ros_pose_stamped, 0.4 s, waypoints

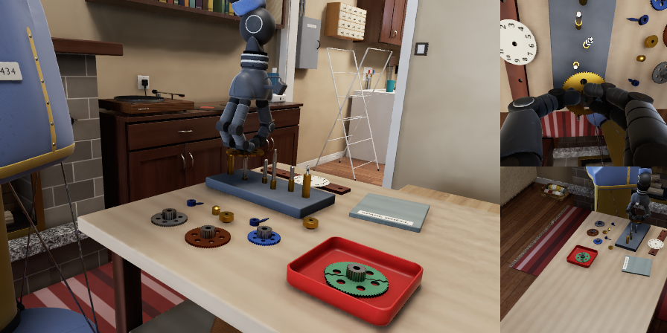R 704 1 97, -3 -6 -100, -54 -84 7, 8, tips 0 -16 158, 15 9 160, -15 20 160. Camera 845 -823 278, -15 95 -26, 98 17 4
pose: {position: {x: 0.7040, y: 0.0008, z: 0.0966}, orientation: {x: 0.959, y: -0.281, z: -0.008, w: 0.032}}
gripper: {position: 0.0075}
thumb: {thumb_x: 0.0000, thumb_y: -0.0158, thumb_z: 0.1585}
index: {index_x: 0.0152, index_y: 0.0086, index_z: 0.1596}
middle: {middle_x: -0.0152, middle_y: 0.0198, middle_z: 0.1604}

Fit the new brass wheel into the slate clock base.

pose: {position: {x: 0.7063, y: 0.0030, z: 0.0851}, orientation: {x: 0.959, y: -0.281, z: -0.008, w: 0.026}}
gripper: {position: 0.0000}
thumb: {thumb_x: 0.0000, thumb_y: -0.0081, thumb_z: 0.1542}
index: {index_x: 0.0152, index_y: 0.0080, index_z: 0.1600}
middle: {middle_x: -0.0152, middle_y: 0.0078, middle_z: 0.1534}
